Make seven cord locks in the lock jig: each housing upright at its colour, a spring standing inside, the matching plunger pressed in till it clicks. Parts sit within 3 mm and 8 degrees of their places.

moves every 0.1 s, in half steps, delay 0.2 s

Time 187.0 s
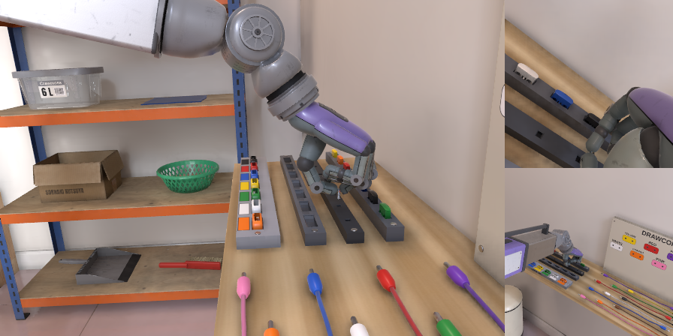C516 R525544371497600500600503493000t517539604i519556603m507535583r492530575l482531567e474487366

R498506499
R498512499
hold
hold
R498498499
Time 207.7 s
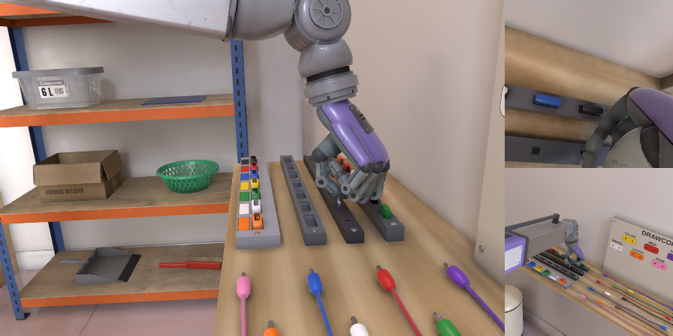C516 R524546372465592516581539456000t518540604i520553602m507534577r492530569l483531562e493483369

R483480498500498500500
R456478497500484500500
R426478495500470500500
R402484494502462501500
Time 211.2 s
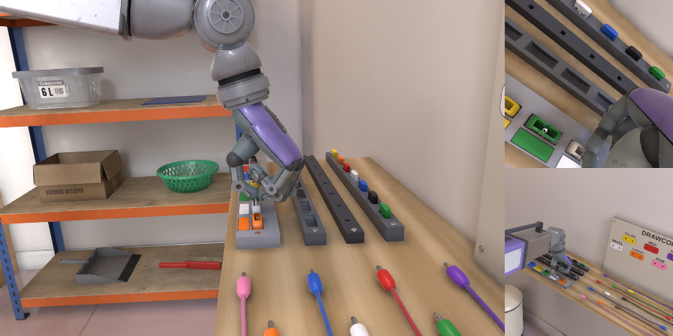C516 R497545371461592500592539493000t518540604i520553602m507534577r492530569l483531562e466482366

Rt501500500i500501500r500500501l501500500
Rt500499500r499500500l499500500
Rt500496501i499504501m500501503r500500503l500500502
Ri499504501m500501505r500500504l500501506
Rt500498500i499504501m499502507r500501507
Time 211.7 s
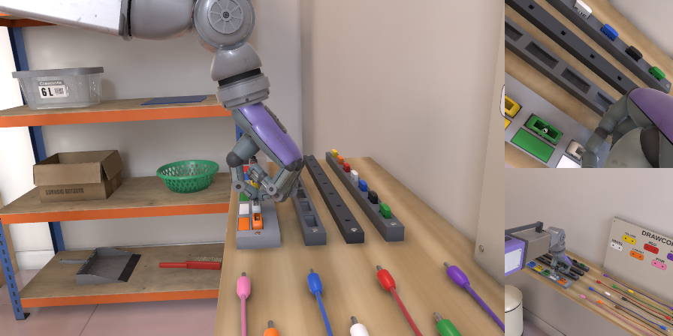C516 R497545371461592500592539493000t518540604i520554603m507534577r492530569l482531562e466482366

Rm499501506r500500504l500501506
Rm499501504r500501503
Rm500501503r500501502
Rl500501502
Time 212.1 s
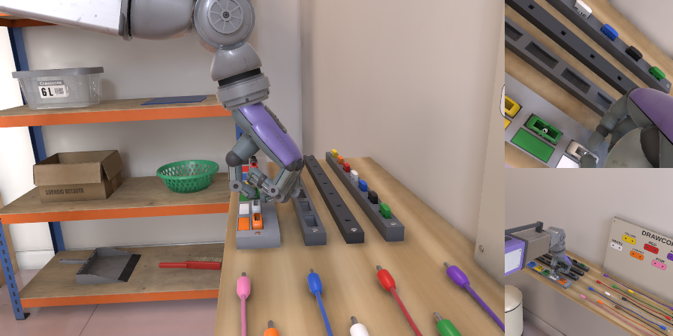C516 R497545371461592500592539493000t518537604i519558604m506535584r492530575l482531567e466482366

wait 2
R499492497
R500486496
R505480478
R511478461
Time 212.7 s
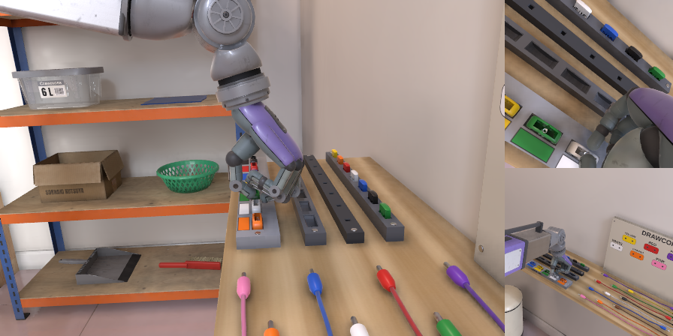C516 R497545371461592500592539493000t518537604i519559604m506536586r492531578l482532570e466482366

R510484464
hold
hold
hold
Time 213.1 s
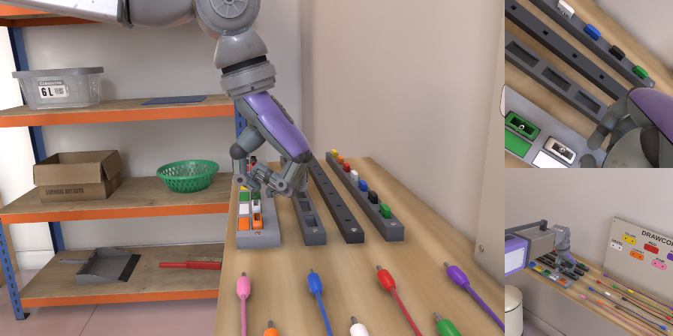C516 R499541366461592500592539493000t518537604i519559604m506536586r492531578l482532570e468479361

R498496499t500496501i500503501
R497492501497500501500t500494500i499505501
R496492512486496497500i499505501
R497496523472492492500
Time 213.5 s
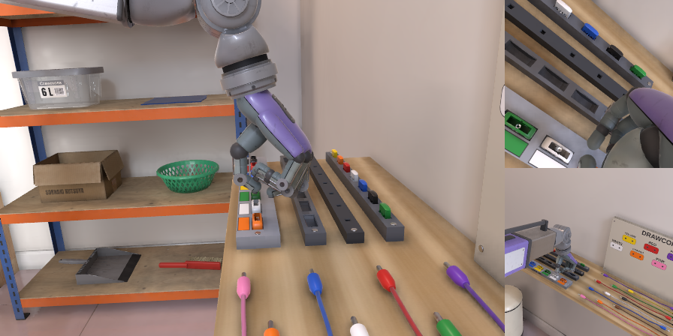C516 R499541366461592500592539493000t518536604i519560604m506536586r492531578l482532570e468479361

R495498531464490490500
R496500534463490490500
R496500534463490490500
R496500534463490490500
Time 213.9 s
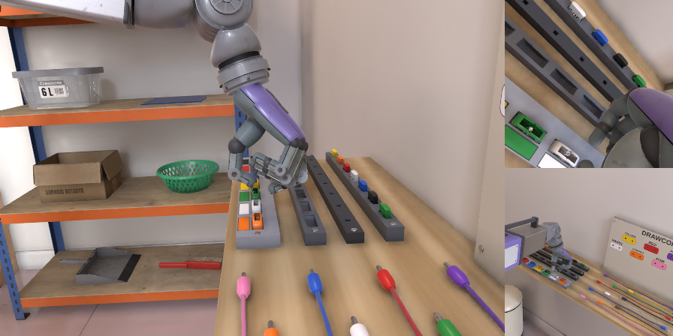C516 R498540370466592481594533491004t518531604i518564605m506536586r492531578l482532570e466479371

R494498533463490490500
R494498533463490490500
R496500534462490491500
R496502534462490491500
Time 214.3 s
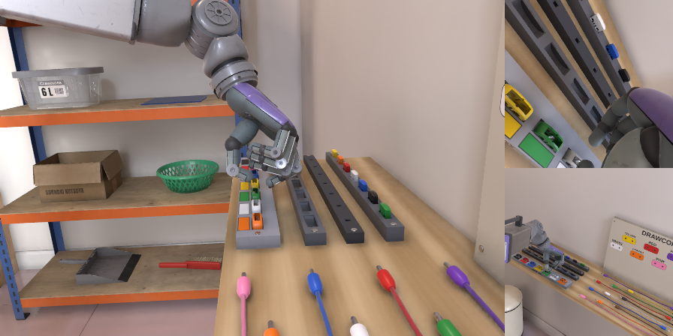C516 R498540376475586456597523490004t518531604i518564605m506536586r492531578l482532570e461482387

R496500534464490490500
R494498533464490490500
R494500533463490490500
R496500534462490491500
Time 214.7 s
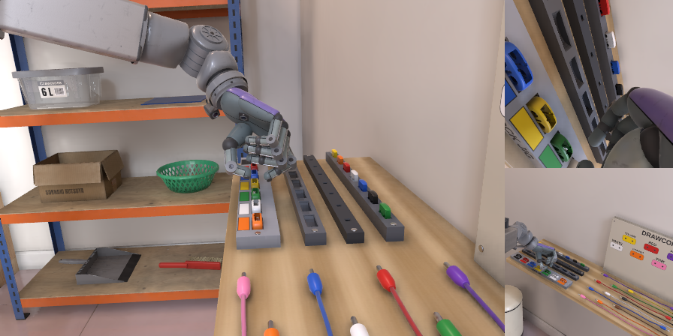C516 R498540382484574435599514492004t518531604i518564605m506536586r492531578l482532570e457488402

R496500534462490491500
R494502533463490490500
R494502533463490490500
R495502531466490491500
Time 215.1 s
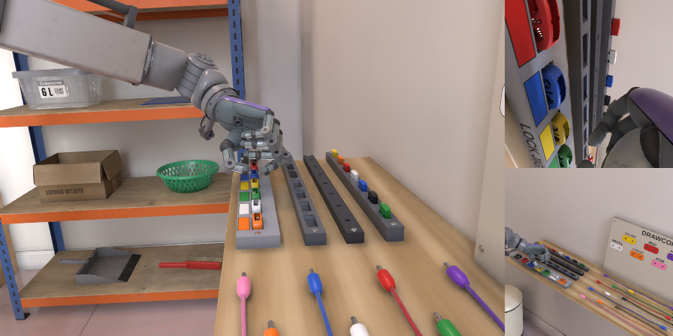C516 R497540388493555417600506496004t518531604i518564605m506536586r492531578l482532570e453497415

R498500521478494495500
R499502506490498497500
hold
hold
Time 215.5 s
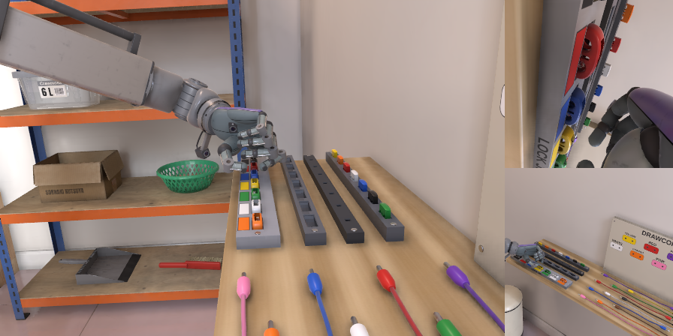C516 R497540393501538408600500501004t518531604i518564605m506536586r492531578l482532570e450507424

hold
R496512498
R495524497
R496522498
hold
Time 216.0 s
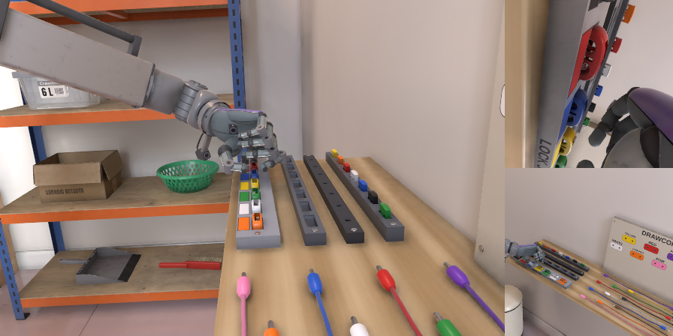C516 R497541393501538407600500501004t518531604i518564605m506536586r492531578l482532570e450508424

hold
hold
hold
R498502499
R498504499
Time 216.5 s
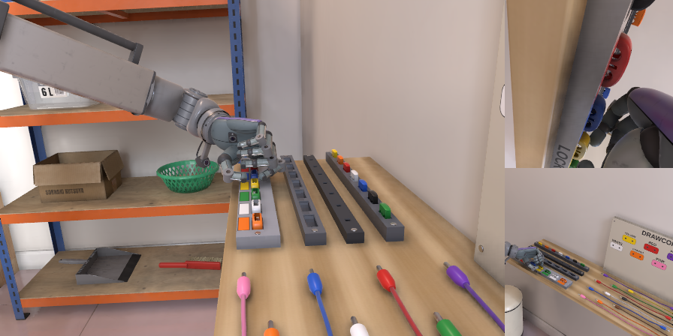C516 R497544393501538407600500501004t518531604i518564605m506536586r492531578l482532570e450511424

R498504499
R499504497
R499504497
R501504498
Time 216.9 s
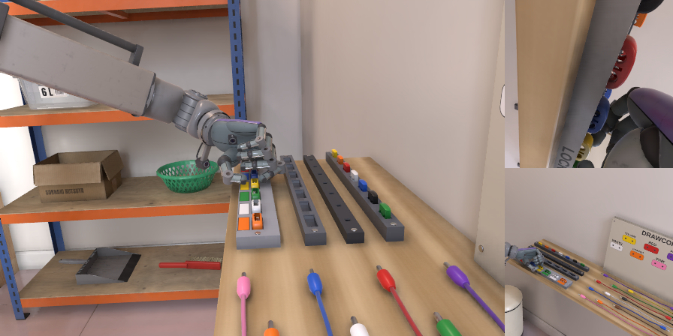C516 R496545393501538407600500501004t518531604i518564605m506536586r492531578l482532570e450511424

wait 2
R498498499
hold
Rt500502500i500498500
Rt500505500i501495499
hold
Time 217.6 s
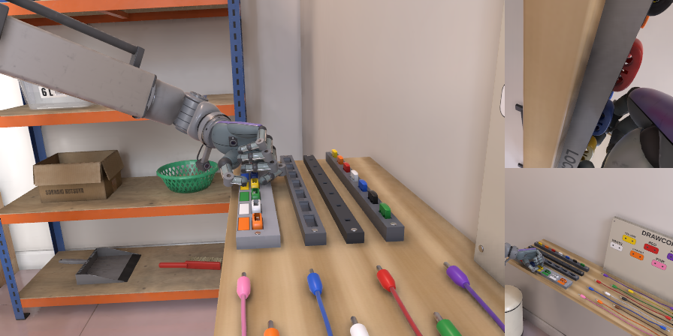C516 R497545393501538407600500501004t517531604i518564605m506536586r492531578l482532570e450512424

Ri501495499
Rt500502500i500501500
Rt500500499i500499500
Ri500497498m500500499r500500499l501500500
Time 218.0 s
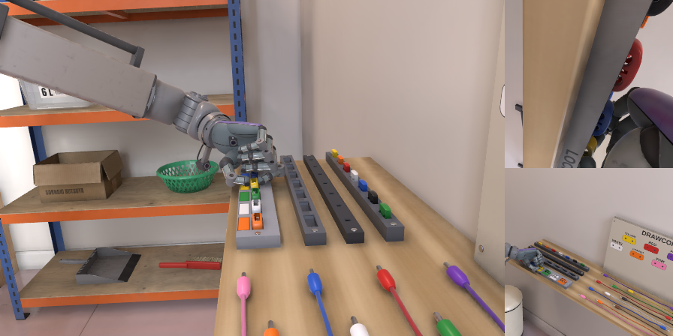C516 R497545393501538407600500501000t517535604i519561605m506536586r492531578l482532570e450512424

Rt501501498i501493497m500498496r500499496l501499496
Rt501502498i501494497l502499496
Rt500504498i501494497m500498496r500499496
Rm500498496r500499496l502500496
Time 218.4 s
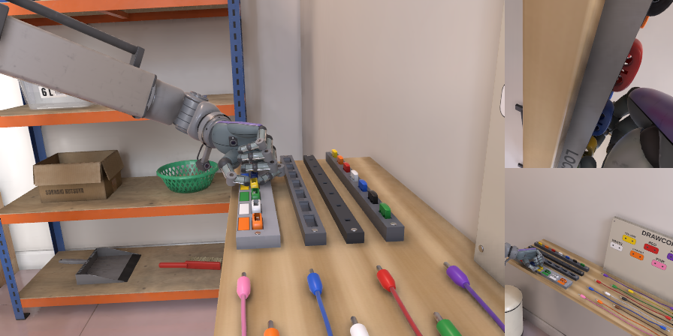C516 R497545393501538407600500501000t518536603i519560604m506536585r492531577l482532569e450512424

Rm500498496r500499496
Rm500499496r500499496l501499496
Rm500499496r500499496l501499496
Ri501494497m500499496r500499496
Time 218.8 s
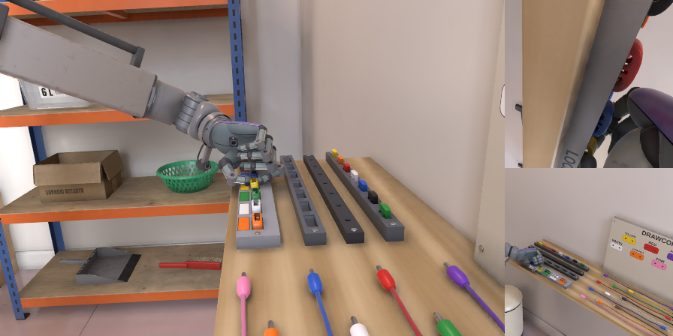C516 R497545393501538407600500501000t518536603i519559604m507533580r492530572l483531564e450512424

R498492499m500499496r500499496l501500497
R498484499m500499496r500499496
R496480498
R496478498t500501499i501496497m500500497r499500497l500501499
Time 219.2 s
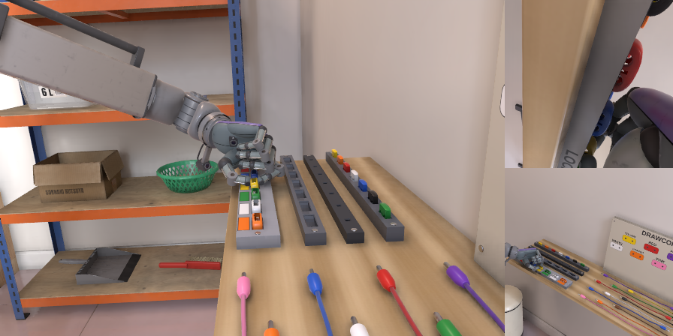C516 R497545393501538407600500501000t518537603i519559604m507532576r492529568l484530560e450512424

R499472497t500500499i501497498m500501500r499501499l500501502
R501466498m500501503r499501501l500501504
R499474497m500501504r500501502
Rt500501500m500501504r500501502l500500504
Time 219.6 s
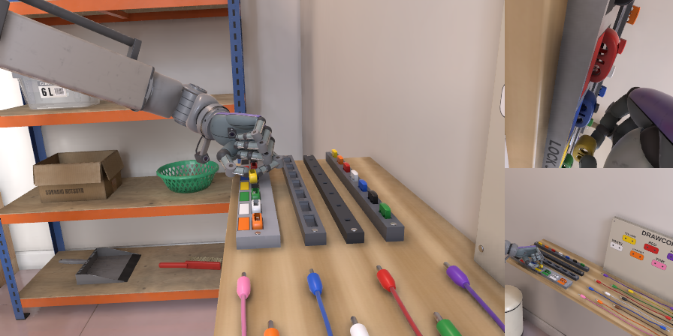C516 R496541393501538407600500501000t518536603i519559604m507532572r492528566l483531558e449508424

hold
hold
R508496484513500500500
R518494466528500499500
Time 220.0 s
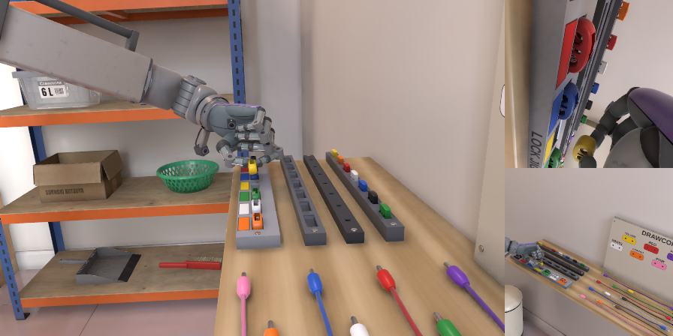C516 R497538393501538407600500501000t518536604i519559604m507533577r492530569l483531562e449506424

R523492456537500499500
R523494456537500499500
R522492457537500499500
R523494456538500500500
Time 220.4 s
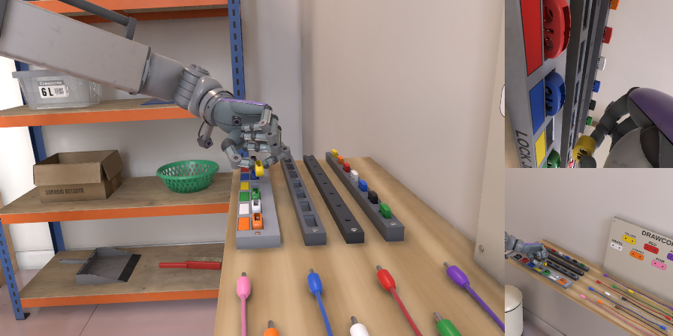C516 R499538388501551414600500501000t518536604i519559604m507533577r492530570l483531562e451500416

R523494456538500502500
R523494456536500501500
R522494457537500499500
R523492456537500499500
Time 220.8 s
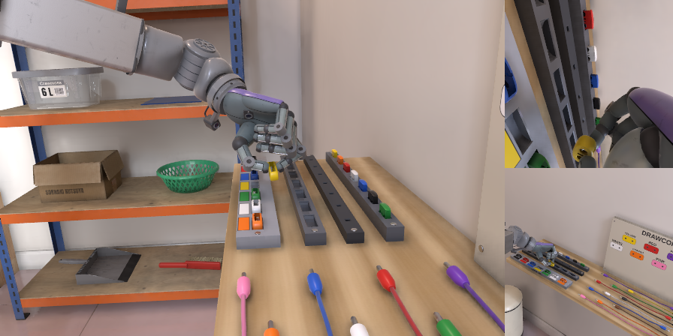C516 R504538381500571430600501500000t518536604i519559604m507533577r492530570l483531562e455491402

R523492456537500499500
R523494456537500499500
R525498452537500499500
R526504450537500499500
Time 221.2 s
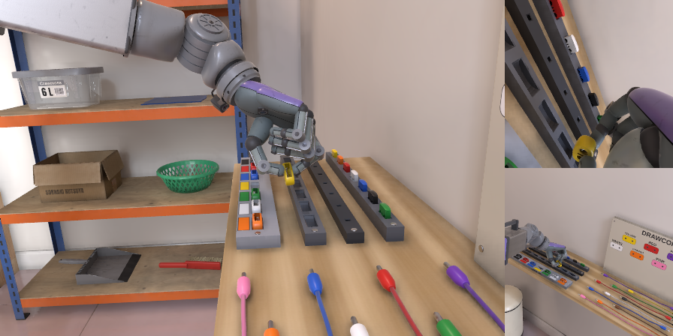C516 R509537374499584446600501500000t518536604i519559604m507533577r492530570l483531562e459485387

R527506449535500498500
R527506449535500498500
R527506449537500499500t501501498i500498499m500500501l501500502
R527508449536500501500
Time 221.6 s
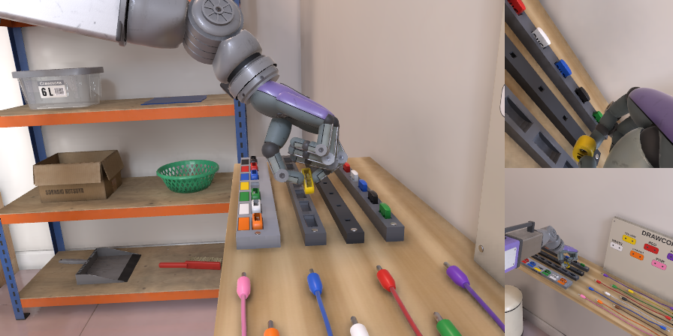C516 R515538365500596471600501500000t518536604i519559604m507533577r492530570l483531562e463483370

R527508449536500501500
R527508449537500499500
R528506447537500499500
R525506452537500499500
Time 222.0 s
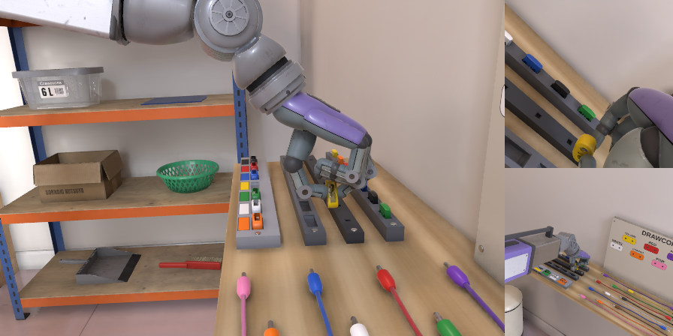C516 R520540356499600495600501501000t518536603i519559604m507533578r492530570l483531563e469484353

R515504467537500499500
R505502487537500499500
R499500497537500499500
R498498499537500499500
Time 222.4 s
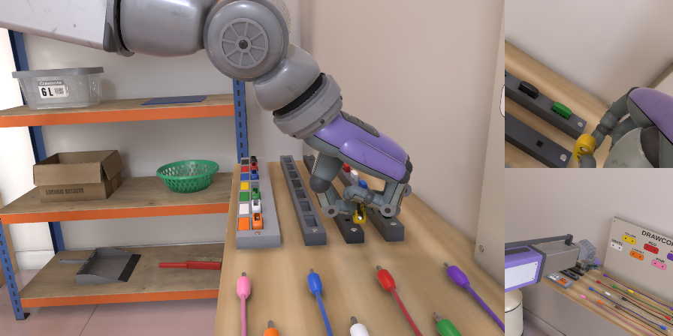C516 R526542348499598520600501501000t518536603i519559604m507533578r492530570l483531563e474487336

R498500499536502501500
R498500499536500501500
R499500497537500499500
R499500497537500499500
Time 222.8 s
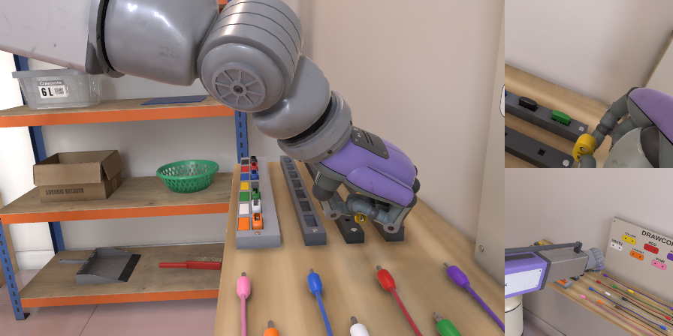C516 R526542349499590543600500501000t518536603i519559604m507533578r492530570l483531563e474491327

R496500498536500501500
R496500498536500501500
R498498499537500499500
R498496499538500500500
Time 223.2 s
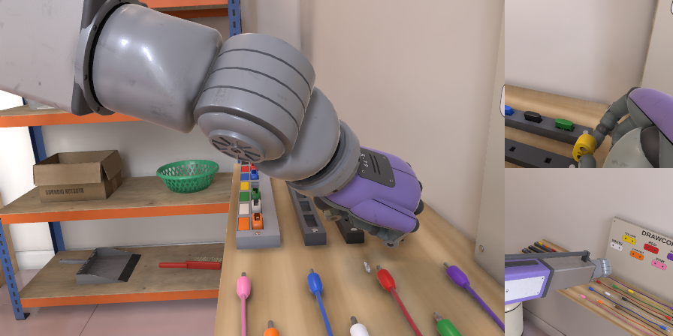C516 R526542349499577563600500501000t518536603i519559604m507533578r492530570l483531563e475497319

R498494499540500501500
R498492499540500501500
R498494499539500498500
R497494501539500498500
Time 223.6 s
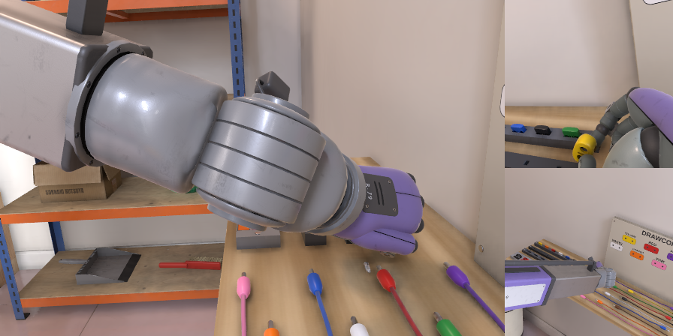C516 R526541350499561579600500501000t518536603i519559604m507533578r492530570l483531563e476505313

R498492499538500500500
R499494497538500502500
R499494497525500500500
hold
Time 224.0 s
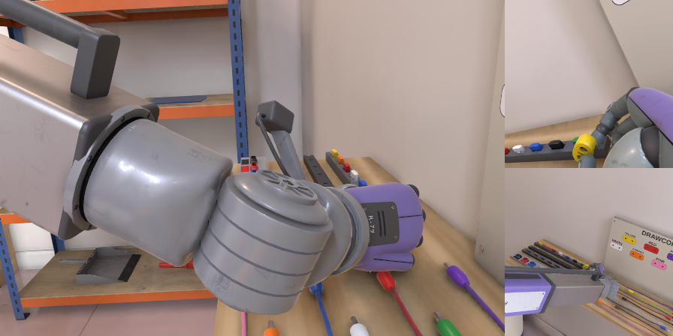C516 R526539350499535594600500501000t518536603i519559604m507533578r492530570l483531563e476515308

Rt499501500i500497499r500500499
hold
hold
hold
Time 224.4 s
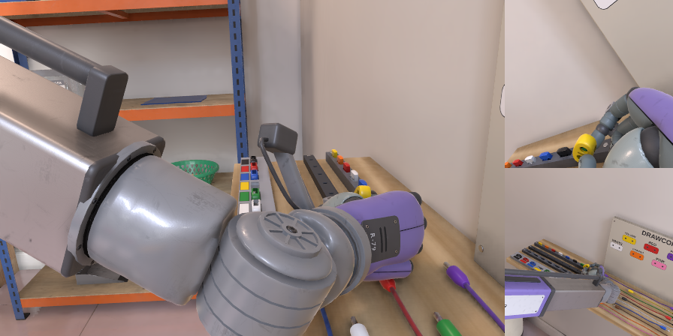C516 R526538350499524597600500501000t518536603i519559604m507533578r492530570l483531563e477519307

R499494502484500501500
R499492502475500500500
R497494501491500500500
R498502499513500500500
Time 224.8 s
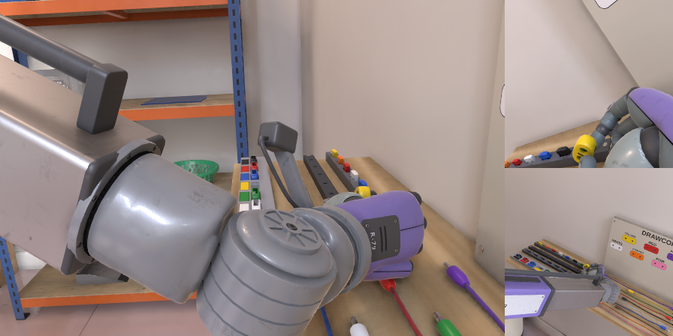C516 R526538350499527596600500501000t518536604i519559604m507533578r492530570l483531563e477517307

R499500497504500500500
R498494499487500500500
R496494500496500500500
R498502499518500500500
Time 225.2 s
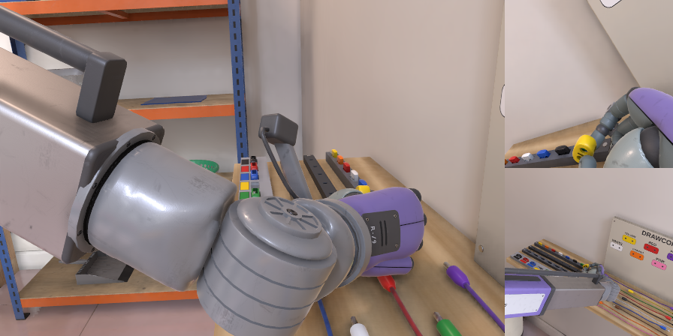C516 R526538350499529596600500501000t518536604i519559604m507533578r492530570l483531563e477516308

R499506497521500499500
hold
hold
hold
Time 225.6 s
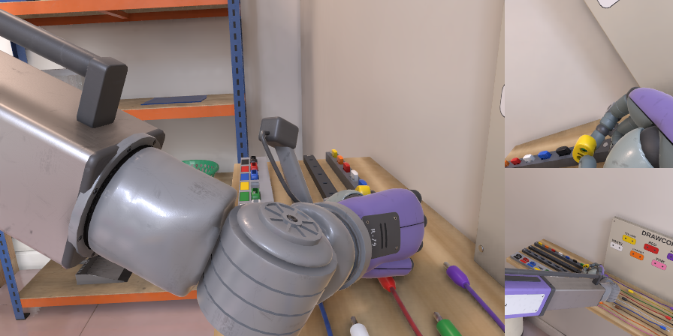C516 R526538350499525597600501501000t518536604i519559604m507533578r492530570l483531563e477518307

R498496499485500499500
R498496499470500500500
R497494501460500499500
R498496499459500501500
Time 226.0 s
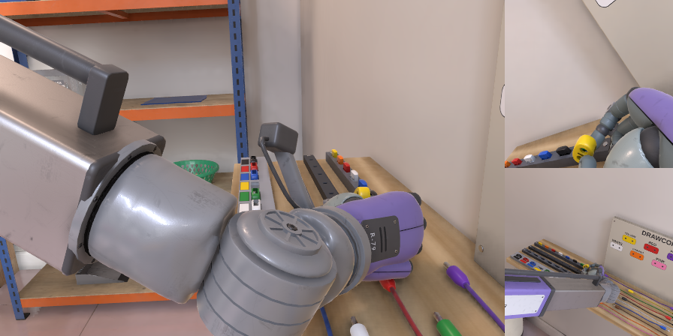C516 R526539350499527596600500501000t518536604i519559604m507533578r492530570l483531563e477518307

R498496499459500501500
R498496499460500499500
R498494499458500498500
R498496499460500499500
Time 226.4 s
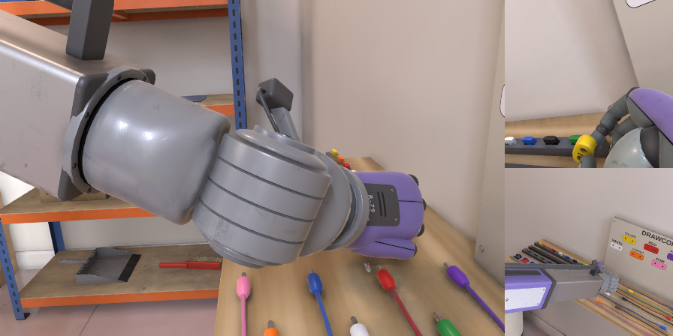C516 R526539350499552585600501501000t518536604i519559604m507533578r492530570l483531563e476507311

R498496499460500499500
R497496501459500501500
R498494499457500500500
R498496499457500500500
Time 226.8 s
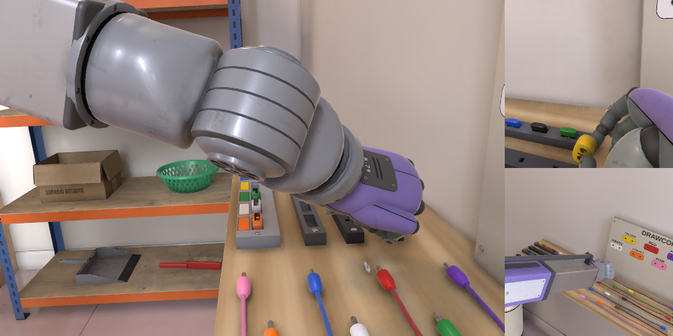C516 R526540349499573568600500501000t518536604i519559604m507533578r492530570l483531563e475497317

R497496501460500499500
R497496501460500499500
R497496501460500499500
R496496503460500499500
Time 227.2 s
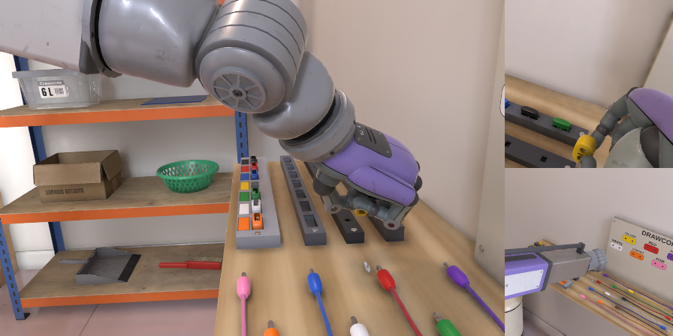C516 R526540349499588547600501501000t518536604i519559604m507533578r492530570l483531563e474489326

R488494519460500499500
R477494535462500500500
R471492548462500500500
R470492550462500500500
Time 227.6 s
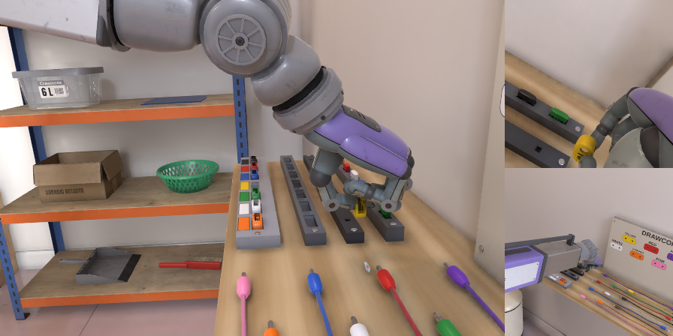C516 R525540349500598519600500501000t518536604i519559604m507533578r492530570l483531563e473485337

R470492550462500500500
R470494550462500500500t500502498i501496498m500500499r499500498l501501500
R470494550462500500500t500503498m500500498r500500497l501501499
R471494548462500500500i501495498m500500497r500499496l501500498
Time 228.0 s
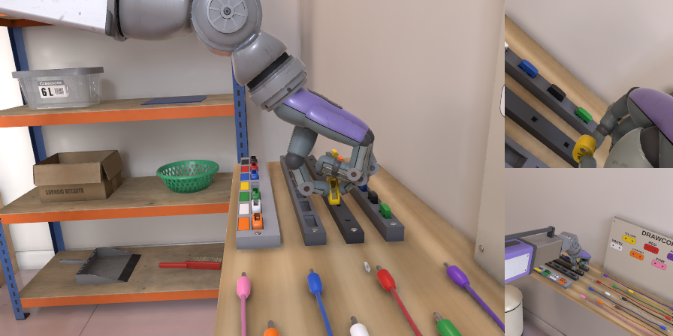C516 R520539357500600496600500500000t518536604i519559604m507533578r492530570l483531563e467482356

R471494548462498500500t500503498m500499496r500499496l501500497
R471494548463498501500m500499496r500499496l501500497
R472498546463500501500i501495497m500499496r500500496
R473502543463500501500m500500497r500500496l500500498
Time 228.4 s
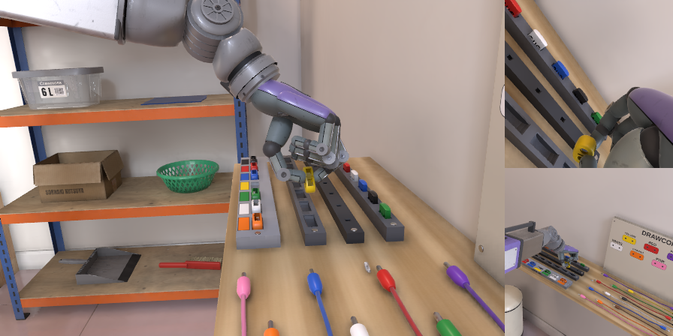C516 R514538367500595467600500501000t517537603i519559604m507533575r492529568l483531560e462483374

R474504541462500500500
R474504541463500501500
R474504541464500499500
R474504541464500499500
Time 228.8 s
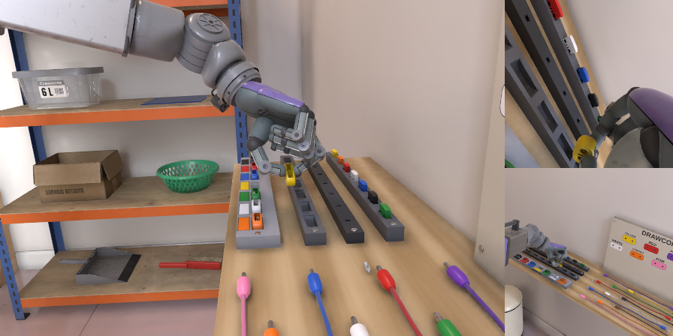C516 R508538375500583445600500501000t517537603i519559604m507532571r492529564l483531557e458487390

R476504542463500501500
R477506540463500501500
R475506539463500501500
R474504541464500499500
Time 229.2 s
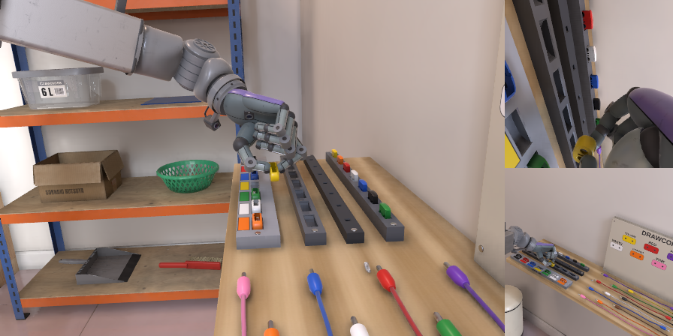C516 R504538382501567426600500501000t517537603i519559604m507533571r493529564l482531557e454493405

R474506541464500499500
R478506538466500500500
R484506526477500501500
R493504510t501503498i500496498r499500499l501500501
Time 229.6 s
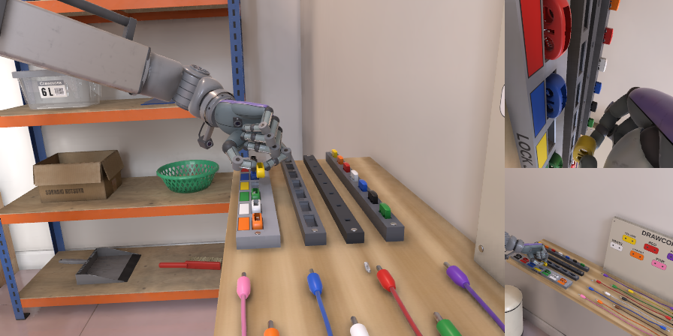C516 R499539390501547412600500501000t517537603i519559604m507533571r493529564l482531557e451502419

Rt501501499i500497499m500500501r499501500l501500502
Ri500498499m500500504r499501502l501500504
Rm500501505r500501503l501500505
Rm500501505r500500503
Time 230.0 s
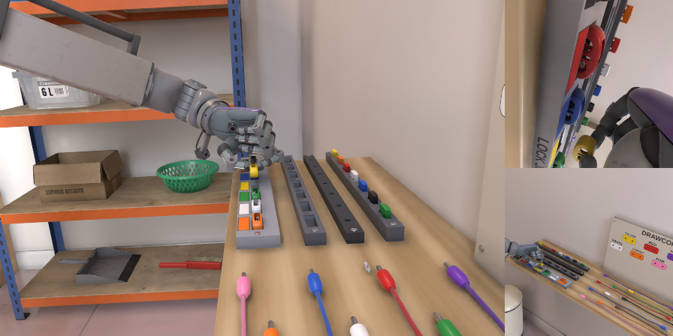C516 R497539393501537407600500501000t518537603i519559604m507532571r492529564l483531557e450507424

Rm500501504r500500502l501501504
R499502497
R498508499
R498512499
